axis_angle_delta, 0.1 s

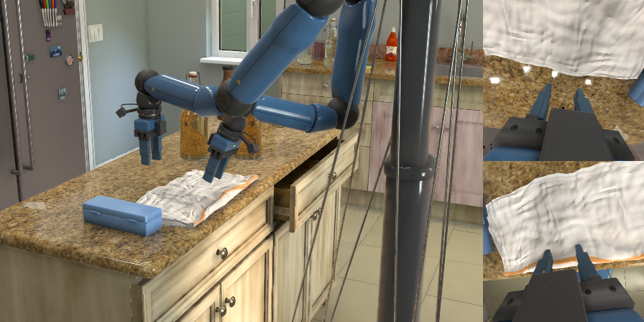R 414 35 989, 35 7 -93, -8 -99 -11, 46. L 612 28 1017, 0 0 -100, 8 100 0, 46. Base. Camera -286 1694 1579, 33 -90 -29, -94 -35 0

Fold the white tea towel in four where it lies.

right position: -0.3 -0.1 -0.6; rotation: -0.91 0.11 0.41 1.2
left position: -0.9 0.0 -1.1; rotation: 0.01 0.05 1.00 0.5
base: 0.0 0.0 0.0
